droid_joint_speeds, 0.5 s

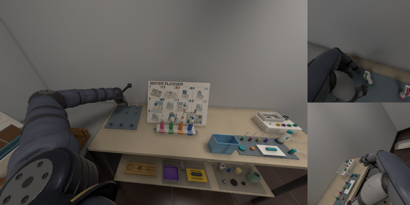R joints -36 32 77 129 99 -57 54, 338 -470 290, 71 67 -21, 69 -72 3, 96, tips 15 -12 123, 21 106 124, 4 106 125, -13 107 122, -28 104 102. L joints 101 80 -121 83 51 -49 108, 546 639 63, 36 -9 -93, -25 -97 0, 13, tips 15 -27 124, 15 -67 126, 7 -43 74, -10 -40 66, -21 -39 59. Torso joints 639. Base. Head 36 36. Camera 120 51 566, 66 47 -59, 58 -81 0

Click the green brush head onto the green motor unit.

[0.00, 0.00, 0.00, 0.00, 0.00, 0.00, 0.00, 0.00, 0.000, 0.000, 0.000, 0.000, 0.000, 0.000, 0.000, 0.000, 0.000, 0.000, 0.000, 0.000, 0.000, 0.000, 0.000, -0.14, -0.13, -0.02, -0.13, -0.02, 0.11, 0.13, 0.86, 0.000, 0.000, 0.000, 0.000, 0.000, 0.000, 0.000, 0.000, 0.000, 0.000, 0.000, 0.000, 0.000, 0.000, 0.000, 0.000, 0.000, 0.000, 0.000, 0.00, 0.00]
